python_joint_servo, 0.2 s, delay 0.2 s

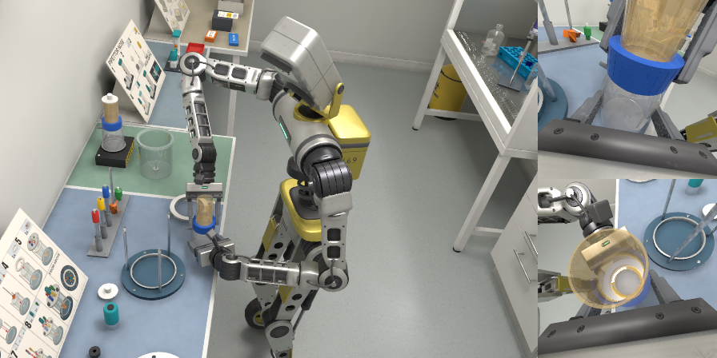R joints 95 28 -130 120 -128 20 30, 330 14 913, 7 61 -79, 99 -10 0, 70. L joints -12 15 -16 103 -102 59 -80, 329 20 836, 22 -90 -37, -97 -24 0, 79. Torso joints 479. Base. Camera 554 1146 2048, -27 -73 -63, -96 25 12
right.servo_j([1.665, 0.489, -2.267, 2.101, -2.242, 0.345, 0.521])
right.gripper.move(0.070)
left.servo_j([-0.203, 0.268, -0.280, 1.796, -1.786, 1.032, -1.394])
left.gripper.move(0.079)
torso.move(0.479)
base.move(0.000, 0.000, 0.000)

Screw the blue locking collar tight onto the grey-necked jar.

right.servo_j([1.268, 0.572, -1.914, 2.256, -2.694, 0.970, 1.091])
right.gripper.move(0.062)
left.servo_j([-0.203, 0.268, -0.282, 1.802, -1.794, 1.031, -1.381])
left.gripper.move(0.071)
torso.move(0.477)
